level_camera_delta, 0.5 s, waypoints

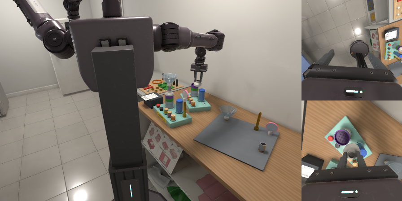R 327 474 1260, -1 100 0, 89 1 -46, 28. L -451 155 1166, 0 100 0, 99 0 12, 110. Base. Camera 662, -2 44 90, 100 5 0

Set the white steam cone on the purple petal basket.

R493498555500500499472 L500500501500500500500 B500500500
